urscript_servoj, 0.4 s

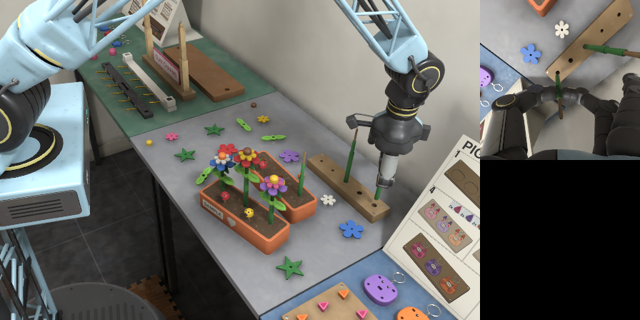R joints 14 46 13 91 -9 42 -59, 798 -56 120, 3 6 -100, 50 87 6, 3, tips 0 -16 157, 30 116 164, 0 10 159, -30 109 169. Torso joints 498. Camera 276 -736 794, 21 75 -63, 97 -25 2
servoj([0.2526, 0.8093, 0.2265, 1.5946, -0.1579, 0.7321, -1.0298])
rq_move(249)
set_thumb([0.000, -0.016, 0.157])
set_index([0.030, 0.116, 0.164])
set_middle([0.000, 0.010, 0.159])
set_ring([-0.030, 0.109, 0.169])
set_torso([0.498])

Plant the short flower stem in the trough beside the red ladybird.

servoj([0.2184, 0.6580, 0.2226, 1.6856, -0.1063, 0.7858, -0.9020])
rq_move(255)
set_thumb([0.000, -0.011, 0.155])
set_index([0.030, 0.103, 0.173])
set_middle([0.000, 0.004, 0.156])
set_ring([-0.030, 0.108, 0.170])
